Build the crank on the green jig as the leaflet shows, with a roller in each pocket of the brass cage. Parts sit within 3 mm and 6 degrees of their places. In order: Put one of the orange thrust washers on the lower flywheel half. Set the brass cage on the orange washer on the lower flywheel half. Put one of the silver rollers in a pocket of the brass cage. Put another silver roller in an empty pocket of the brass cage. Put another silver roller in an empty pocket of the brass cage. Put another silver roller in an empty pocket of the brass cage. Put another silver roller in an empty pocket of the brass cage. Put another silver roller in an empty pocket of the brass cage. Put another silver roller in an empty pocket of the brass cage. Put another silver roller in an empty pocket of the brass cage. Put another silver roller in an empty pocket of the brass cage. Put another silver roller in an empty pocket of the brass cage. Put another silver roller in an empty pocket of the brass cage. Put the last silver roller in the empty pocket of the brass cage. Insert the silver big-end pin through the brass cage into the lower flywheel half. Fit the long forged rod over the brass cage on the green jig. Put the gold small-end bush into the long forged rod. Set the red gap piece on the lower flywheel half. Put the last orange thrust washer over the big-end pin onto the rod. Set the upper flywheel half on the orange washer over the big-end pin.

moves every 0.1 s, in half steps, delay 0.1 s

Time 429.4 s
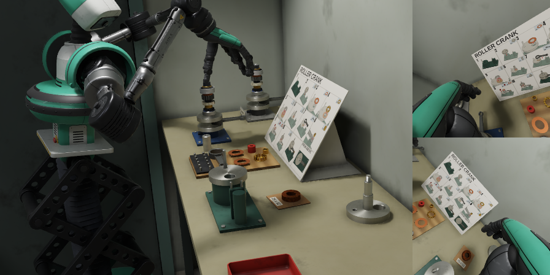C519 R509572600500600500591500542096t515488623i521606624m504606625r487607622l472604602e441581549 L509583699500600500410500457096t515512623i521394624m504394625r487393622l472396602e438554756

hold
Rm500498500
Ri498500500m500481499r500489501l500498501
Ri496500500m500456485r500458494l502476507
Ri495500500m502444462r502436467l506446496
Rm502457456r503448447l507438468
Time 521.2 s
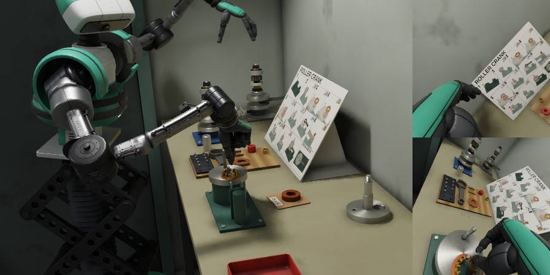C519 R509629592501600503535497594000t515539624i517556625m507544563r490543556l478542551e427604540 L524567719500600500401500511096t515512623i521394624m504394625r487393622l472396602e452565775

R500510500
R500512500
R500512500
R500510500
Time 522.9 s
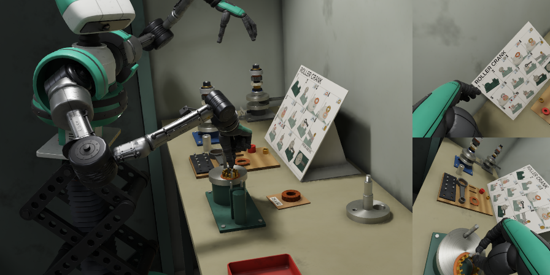C519 R509631592501600503535497594000t516539624i517556626m507544563r490543556l478542551e427604541 L524567719500600500401500511096t515512623i521394624m504394625r487393622l472396602e452565775

R499506498
hold
R500504500
R500504500
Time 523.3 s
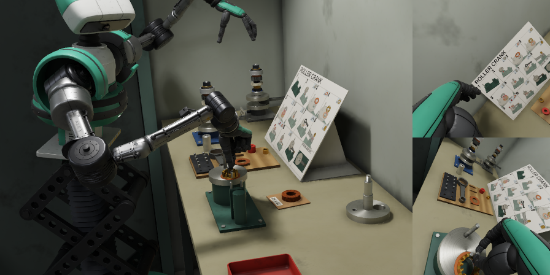C519 R509632592501600503535497594000t516539624i517556626m507544563r490543556l478542551e427604541 L524567719500600500401500511096t515512623i521394624m504394625r487393622l472396602e452565775

R500508500
R500510500
R500512500
R498510501
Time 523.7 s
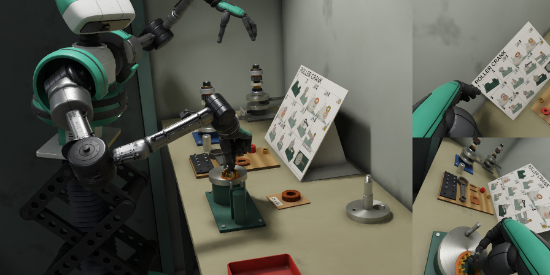C519 R509634592501600503535497594000t516539624i517556626m507544563r490543556l478542551e426605541 L524567719500600500401500511096t515512623i521394624m504394625r487393622l472396602e452565775

hold
R500498500
hold
hold
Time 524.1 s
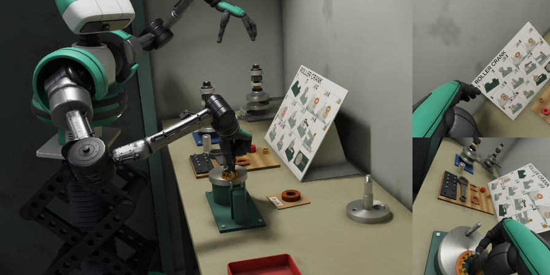C519 R509634592501600503535497594000t516539624i517556626m507544563r490543556l478542551e426605541 L524567719500600500401500511096t515512623i521394624m504394625r487393622l472396602e452565775

hold
hold
Ri501491497
Rt500504499i500496499
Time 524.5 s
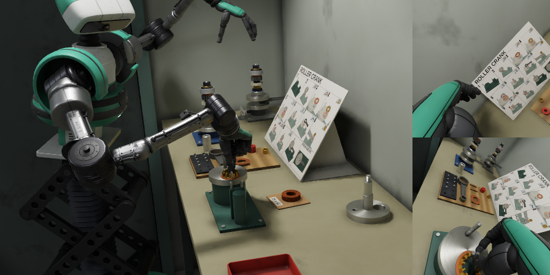C519 R509634592501600503535497594000t516539624i517556626m507544563r490543556l478542551e426605541 L524567719500600500401500511096t515512623i521394624m504394625r487393622l472396602e452565775

Rt500501500i501500500
Rt500499500i500501500
Rt500498500i500502500
Rt500498500i499502500
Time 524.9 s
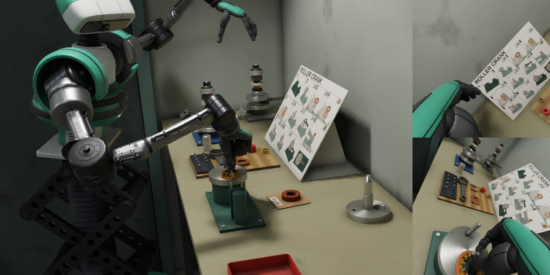C519 R509634592501600503535497594000t516537624i517558626m507544563r490543556l478542551e426605541 L524567719500600500401500511096t515512623i521394624m504394625r487393622l472396602e452565775

Rt500497500i499503500
Rt500497500i499503500m500500501r500500501l500500501
Rt500497500m500500504r500500503l500498504
Rt500497500m500499504r500499504l500499503
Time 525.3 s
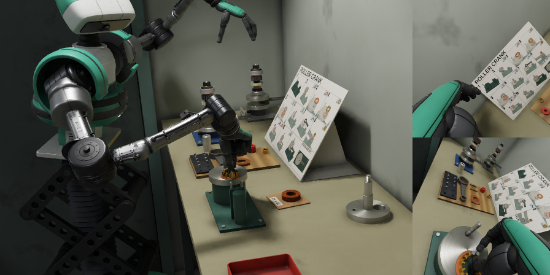C519 R509634592501600503535497594004t516534624i516561626m507544564r490542557l478541552e426605541 L524567719500600500401500511096t515512623i521394624m504394625r487393622l472396602e452565775

Rm500499507r500498507l501498505
Rm500500505r500499504l500500503
Rm500501504r500501503l500500503
R498486501m500500502r500500502l500500502
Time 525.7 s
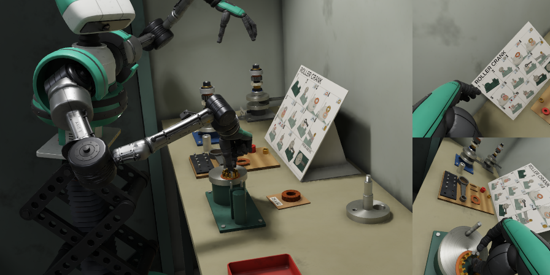C519 R509634592501600503535497594005t515532624i516562626m507544571r490541563l478540557e426605541 L524567719500600500401500511096t515512623i521394624m504394625r487393622l472396602e452565775

R498462501m499500502r500499503
R494438512500502500500m499500502l501500501
R487424533500508500500m500500502l501500501
R476436560500512500500
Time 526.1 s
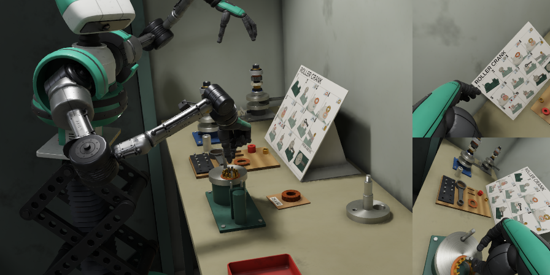C519 R508624595501600503537497593005t515532624i516562626m506544573r490540566l478540558e428603540 L524567719500600500401500511096t515512623i521394624m504394625r487393622l472396602e452565775

R467466584500514500500
R461500599500514500500l500499501
R460524602500514500500
R461538599500514500500
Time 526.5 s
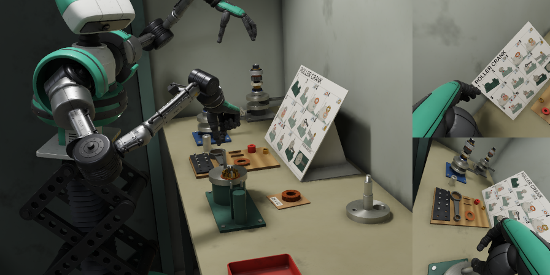C519 R501622613501600502546497589005t515532624i516562626m507544574r490540566l478539559e430605542 L524567720500600500401500511096t515512623i521394624m504394625r487393622l472396602e452565775

R461546596500514500500
R461552594502514499500l501500500
R465556591502514499500
R465560588503514500500
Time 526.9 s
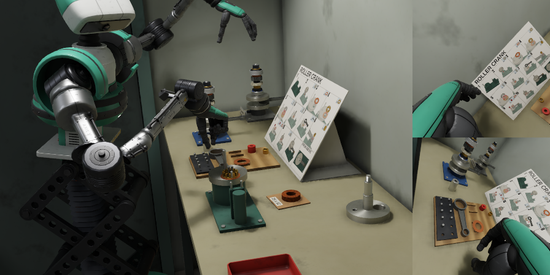C519 R494632632502600502554497584005t515532624i516562626m507544574r490540566l479539560e432612548 L524567719500600500401500511096t515512623i521394624m504394625r487393622l472396602e452565775

R466564587501514502500
R469566580500514500500
R471562573499512498500
R476556557502510499500
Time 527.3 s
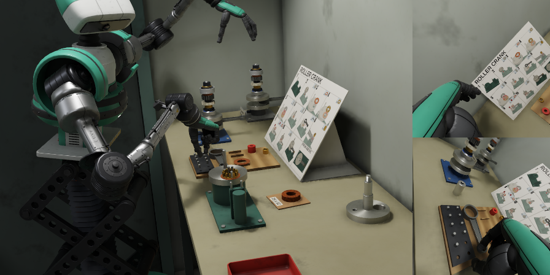C519 R487645649501600502562498578005t515532624i516562626m507544574r490540566l479539559e433622558 L524567719500600500401500511096t515512623i521394624m504394625r487393622l472396602e452565775

R484546541502506499500
R492532522
R496514508
R498504501
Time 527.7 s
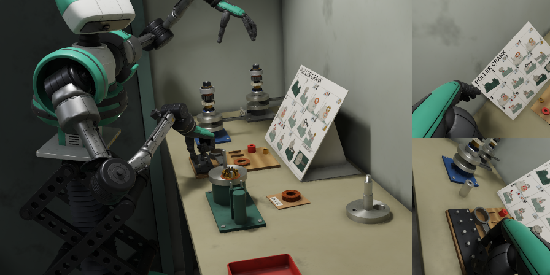C519 R485652655502600503564497577005t515532624i516562626m507544574r490540566l479539559e431626562 L524567719500600500401500511096t515512623i521394624m504394625r487393622l472396602e452565775

hold
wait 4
R500502500
R500506500
R500510500
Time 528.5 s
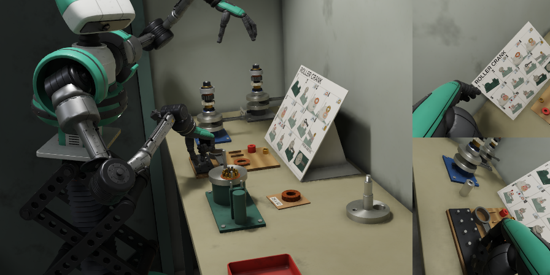C519 R485653655502600503564497577005t515532624i516562626m507544574r490540566l479539559e431626562 L524567719500600500401500511096t515512623i521394624m504394625r487393622l472396602e452565775

R500512500
R500512500
R500512500
R499512498
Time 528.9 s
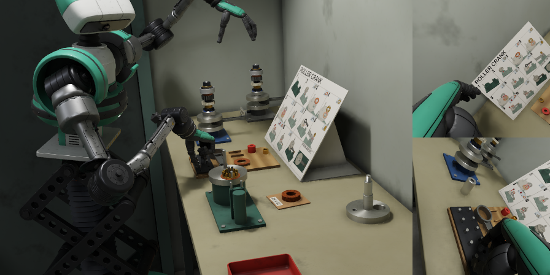C519 R485655655502600503564497577005t515532624i516562626m507544574r490540566l479539559e430627562 L524567719500600500401500511096t515512623i521394624m504394625r487393622l472396602e452565775

R499510498
R500500500
Rt499499501
Rt499498501
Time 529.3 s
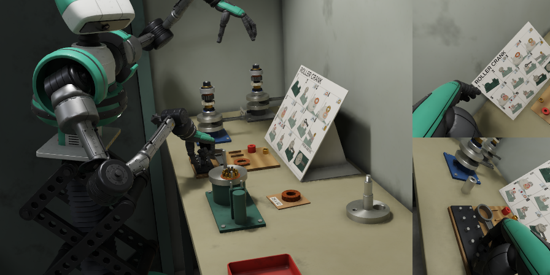C519 R485656655502600503564497577005t515532624i516562626m507544574r490540566l479539559e430627562 L524567719500600500401500511096t515512623i521394624m504394625r487393622l472396602e452565775

hold
hold
hold
R499500498t499499500
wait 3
Rt500505500i501494500
hold
Ri500493500
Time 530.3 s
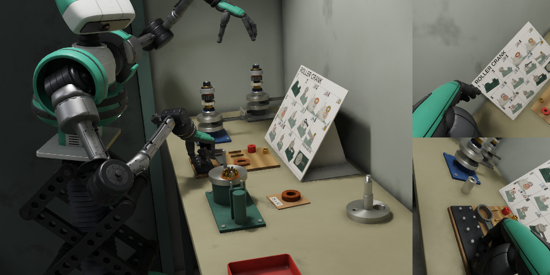C519 R485655654502600503564497577003t515533625i516559626m507544574r490540566l479539559e430627561 L524567719500600500401500511096t515512623i521394624m504394625r487393622l472396602e452565775

Rt500505500i500493500
Rt500502499
Rt500505498i501494497
Rt501508497i502492497m500500497r500500497l500500497
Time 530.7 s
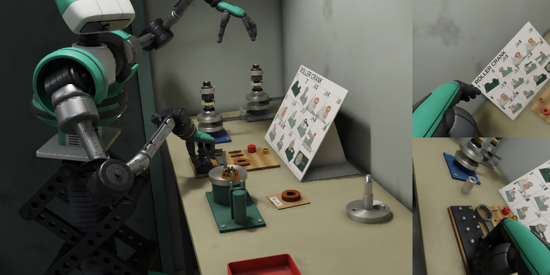C519 R485655654502600503564497577000t515536625i516554626m507544574r490540566l479539559e430627561 L524567719500600500401500511096t515512623i521394624m504394625r487393622l472396602e452565775

Rt501507498i501497498
R497498500t501506498m500500497
R497494500t501507498i500498499m500500497r500501497l501501498
R499490498m500500497
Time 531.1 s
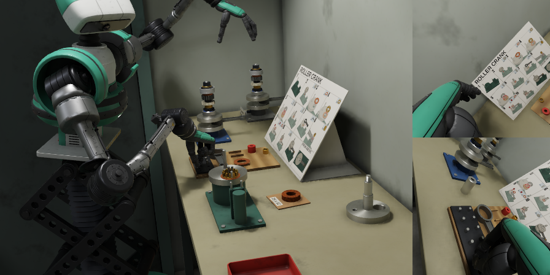C519 R485655655502600503564497577000t515535625i517552626m507544571r490540563l479539557e430627562 L524567720500600500401500511096t515512623i521394624m504394625r487393622l472396602e452565775

R500486500
R498480494
R495472484
R493464462500496500500
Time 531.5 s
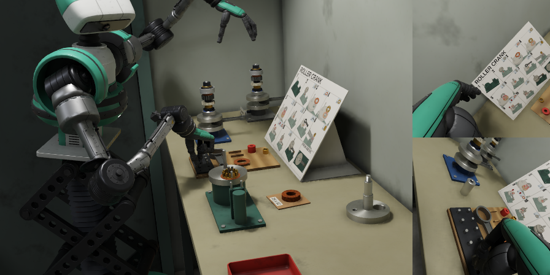C519 R485652654502600503564497577000t515535625i517552626m507544568r490541561l479540555e431626560 L524567720500600500401500511096t515512623i521394624m504394625r487393622l472396602e452565775

R490462439500492500500
R493460419500488500500
R493460407498486501500
R501460400498486501500t501509497i500497498m500500499r500501498l500500499
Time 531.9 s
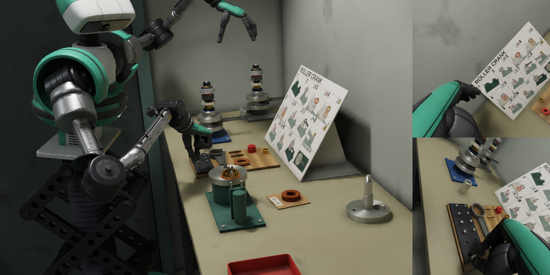C519 R483644641502600503559496580000t515535625i517552626m507544568r490541561l479540555e425616548 L524567719500600500401500511096t515512623i521394624m504394625r487393622l472396602e452565775

R507462398500486500500t501510497i500497498m500500498l500501498
R516464396500486500500t502511497i501496498r500501498
R524466398500484500500i501495497m500500497r500501498l500501498
R534468400500484503500r500501497l500501498
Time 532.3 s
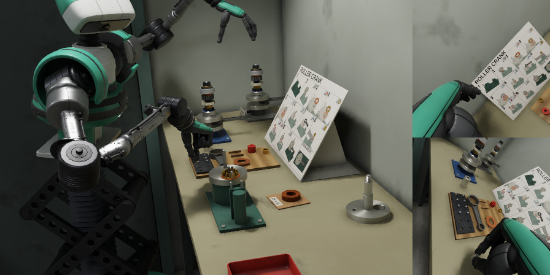C519 R485637620502600503551497586000t515536624i517552626m507544566r490542559l479541553e416600535 L524567719500600500401500511096t515512623i521394624m504394625r487393622l472396602e452565775

R541470402500486503500i501494497m500501498
R546472406500486500500t501506498i501495498l500500499
R553476408500486500500t500503499i500496499m500500501r500500501l500499501
R555480414500486500500i501495499m500500502r500499502l501499502
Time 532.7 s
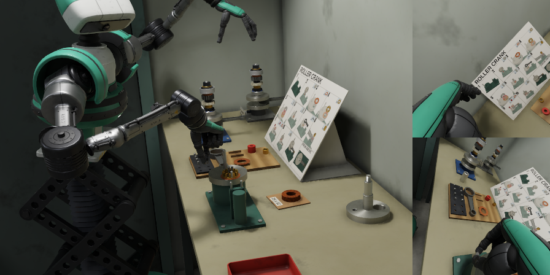C519 R493631600502600503542497591000t516538624i516555626m507545564r490543557l478542552e414594533 L524567720500600500401500511096t515512623i521394624m504394625r487393622l472396602e452565775

R557484423498486501500m500499503r500499503
R550492438498490501500i501495498l501499502
R538502455498494501500
R523506474
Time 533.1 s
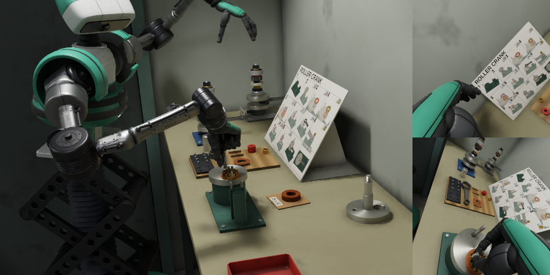C519 R504628586501600503535497594000t515537624i516555626m507544567r490541560l479540554e421597536 L524567719500600500401500511096t515512623i521394624m504394625r487393622l472396602e452565775

R510504490
R500502497499500498500
hold
R500500500
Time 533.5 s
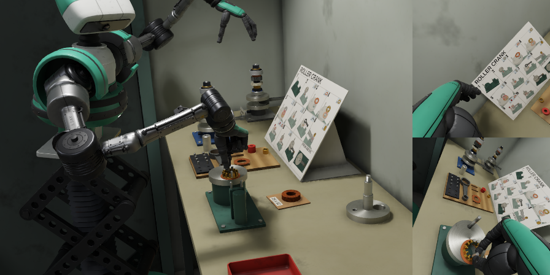C519 R506629583501600503534497594000t515537624i516555625m507544567r490541560l479540554e422598536 L524567719500600500401500511096t515512623i521394624m504394625r487393622l472396602e452565775

hold
hold
hold
R500502500
R500506500
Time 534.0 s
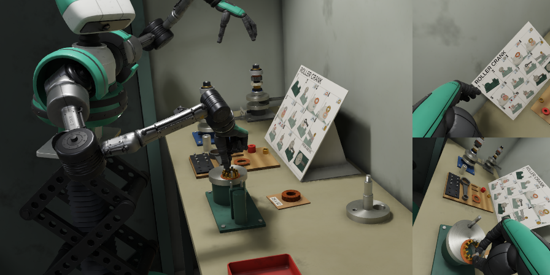C519 R506629583501600503534497594000t515537624i516555625m507544567r490541560l479540554e422598536 L524567719500600500401500511096t515512623i521394624m504394625r487393622l472396602e452565775

R500510500
R500512500
R500512500
R500508500
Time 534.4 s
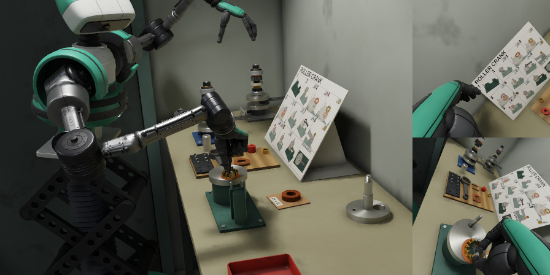C519 R506631583501600503534497594000t515537624i516555625m507544567r490541560l479540554e422598536 L524567719500600500401500511096t515512623i521394624m504394625r487393622l472396602e452565775

R500504500
R500504500
R500508500
R500512500
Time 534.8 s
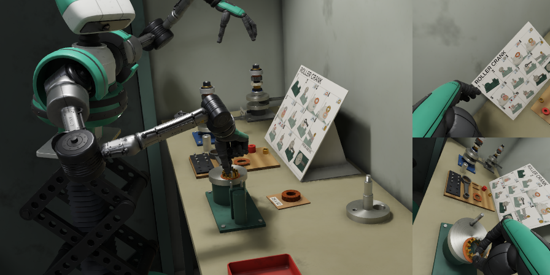C519 R506632583501600503534497594000t515537624i516555625m507544567r490541560l479540554e421599536 L524567719500600500401500511096t515512623i521394624m504394625r487393622l472396602e452565775

R497512500
R497508500
R500504500
R500498500
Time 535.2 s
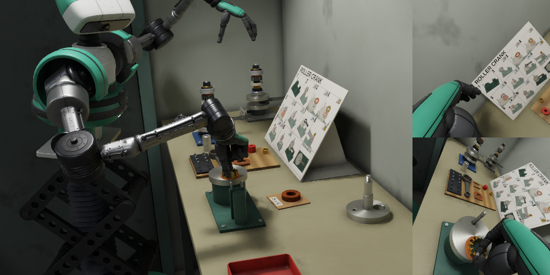C519 R506634583501600503534497594000t515537624i516555625m507544567r490541560l479540554e421599536 L524567719500600500401500511096t515512623i521394624m504394625r487393622l472396602e452565775

hold
R500498500
hold
hold
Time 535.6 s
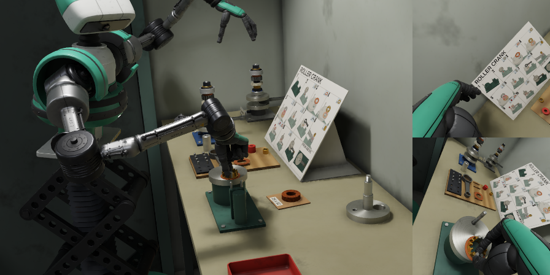C519 R506634583501600503534497594000t515537624i516555625m507544567r490541560l479540554e421599536 L524567719500600500401500511096t515512623i521394624m504394625r487393622l472396602e452565775

hold
hold
Rt500503499i500498499
Rt500501500i500499500
Rt500499500i500501500
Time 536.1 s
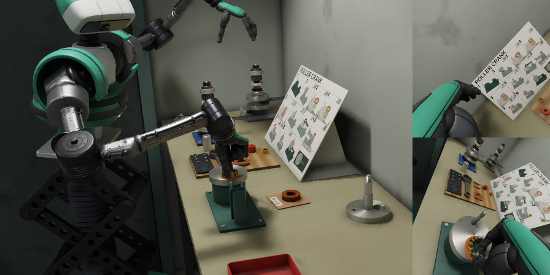C519 R506634583501600503534497594000t515537624i516555625m507544567r490541560l479540554e421599536 L524567719500600500401500511096t515512623i521394624m504394625r487393622l472396602e452565775

Rt500498500i500501500
Rt500497500i500502500
Rt500497500i499503500
Rt500497500i499505500m500500501r500500501
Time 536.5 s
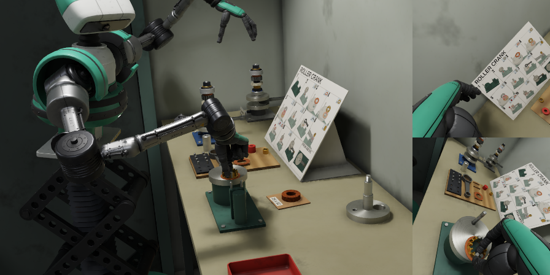C519 R506634583501600503534497594002t515534624i516557626m507544567r490541560l479540554e421599536 L524567719500600500401500511096t515512623i521394624m504394625r487393622l472396602e452565775

Rm500500502r500500502l500500502
Rl500500503
Ri500502500m500500502r500500502
Rm500500502r500500502
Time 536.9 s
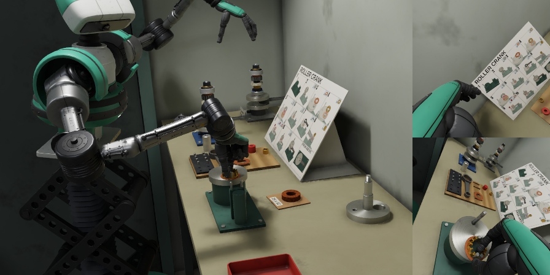C519 R506634583501600503534497594005t515532624i516561625m507544570r490541563l479540557e421599536 L524567719500600500401500511096t515512623i521394624m504394625r487393622l472396602e452565775

Rm500500502l500500502
R498488501m500500502r500500502
R498468504m499500502
R486454518500502500500m499500502r500500502l500499501
R467458546500506500500m500500502r500499501
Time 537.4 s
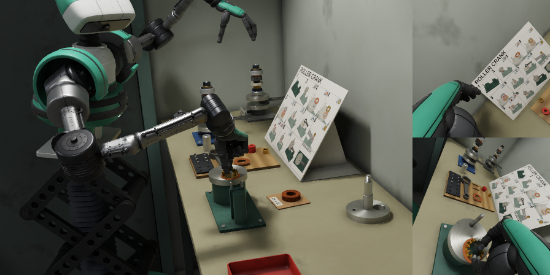C519 R505629585501600503534497594006t515532624i516562625m506544572r490541565l478540559e421598536 L524567719500600500401500511096t515512623i521394624m504394625r487393622l472396602e452565775

R453472573500510500500m500500502
R446490587500514500500r500499501
R450504595501514502500
R455514598501514502500
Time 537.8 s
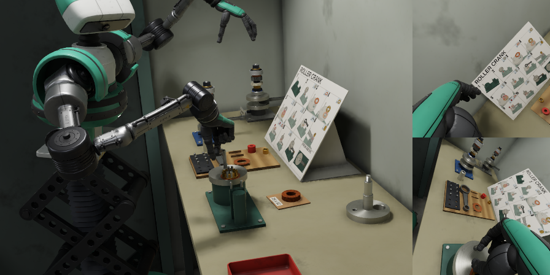C519 R495626601501600502542498591006t515532624i516562625m506543574r490540566l478539560e418596534 L524567720500600500401500511096t515512623i521394624m504394625r487393622l472396602e452565775

R462518601502512499500
R468524601502512499500
R476528602500514500500
R483530602500514500500
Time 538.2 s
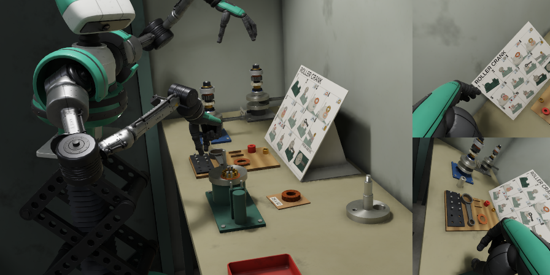C519 R489631621501600502550497586006t515532624i516562625m506543574r490540566l478539560e423604539 L524567719500600500401500511096t515512623i521394624m504394625r487393622l472396602e452565775

R489532603502514499500
R496536602502512499500
R503540602500512500500
R509544599500514500500
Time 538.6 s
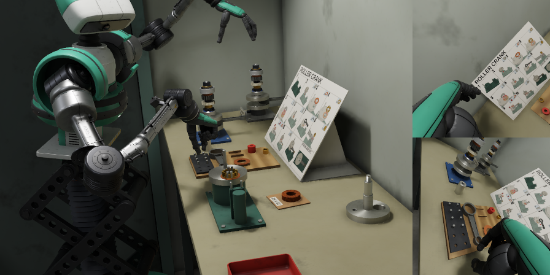C519 R488639642501600502558498582006t515532624i516562625m506543574r490540566l478539560e433616552 L524567719500600500401500511096t515512623i521394624m504394625r487393622l472396602e452565775

R511546593502514499500
R514546583502512499500
R513546566500508500500
R510542543499506498500
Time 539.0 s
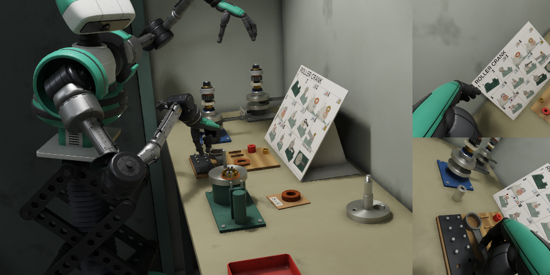C519 R491648659501600502564498577006t515532624i516562625m506543574r490540566l478539560e440625566 L524567720500600500401500511096t515512623i521394624m504394625r487393622l472396602e452565775

R506532521
R503516508
hold
hold
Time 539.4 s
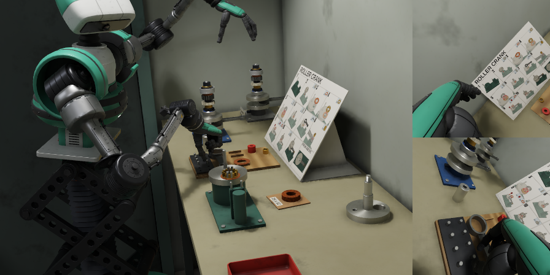C519 R492652662502600502565497576006t515532624i516562625m506543574r490540566l478539560e440627569 L524567720500600500401500511096t515512623i521394624m504394625r487393622l472396602e452565775

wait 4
R499502498
R498506501
R498510501
R500510500
